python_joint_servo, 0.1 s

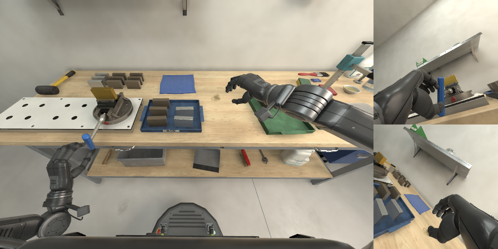R joints 70 69 -62 130 -138 41 -134, 484 -171 173, 53 26 -81, 69 43 58, 31, tips 15 24 124, 21 70 125, 5 69 125, -13 70 122, -27 72 109. L joints -17 91 -55 125 91 96 -22, 314 391 40, 96 -7 -26, -27 -19 -94, 33, tips 15 -23 124, 21 -71 126, 4 -71 125, -13 -71 122, -27 -73 109. Torso joints 308. Camera 83 1 464, 65 0 -76, 1 -100 0
right.servo_j([1.218, 1.206, -1.079, 2.264, -2.404, 0.707, -2.346])
right.gripper.move(0.031)
right.move_thumb(0.015, 0.024, 0.124)
right.move_index(0.021, 0.070, 0.125)
right.move_middle(0.005, 0.069, 0.125)
right.move_ring(-0.013, 0.070, 0.122)
right.move_little(-0.027, 0.072, 0.109)
left.servo_j([-0.294, 1.591, -0.962, 2.173, 1.580, 1.672, -0.390])
left.gripper.move(0.033)
left.move_thumb(0.015, -0.023, 0.124)
left.move_index(0.021, -0.071, 0.126)
left.move_middle(0.004, -0.071, 0.125)
left.move_ring(-0.013, -0.071, 0.122)
left.move_little(-0.027, -0.073, 0.109)
torso.move(0.308)

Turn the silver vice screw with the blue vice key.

right.move_little(-0.027, 0.073, 0.109)
left.servo_j([-0.281, 1.547, -0.951, 2.206, 1.715, 1.676, 0.056])
left.gripper.move(0.034)
